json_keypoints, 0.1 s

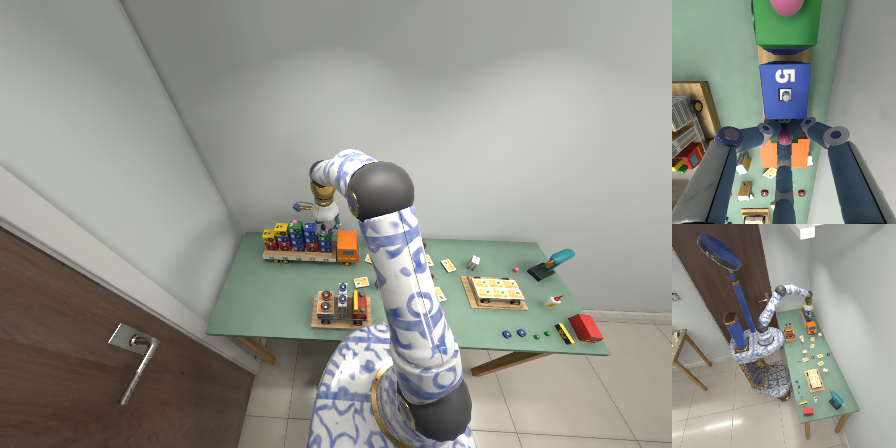R 533 224 173, 1 0 -100, 87 -49 1, 11, tips 0 -12 145, 12 7 145, -13 8 145. Base. Camera 17 156 801, 66 4 -75, 6 -100 0
{"arm": {"points": [531.8, 224.0, 293.4, 519.3, 232.1, 173.3, 546.6, 216.8, 173.5], "thumb": [0.0, -12.2, 145.3], "index": [12.2, 6.5, 145.0], "middle": [-12.7, 7.8, 144.9]}, "base": [0.0, 0.0, 0.000]}

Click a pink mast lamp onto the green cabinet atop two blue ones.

{"arm": {"points": [532.0, 223.2, 281.3, 524.1, 228.5, 161.2, 541.7, 218.6, 161.3], "thumb": [0.0, 1.4, 138.2], "index": [-5.7, -3.4, 134.2], "middle": [6.3, -2.3, 133.7]}}
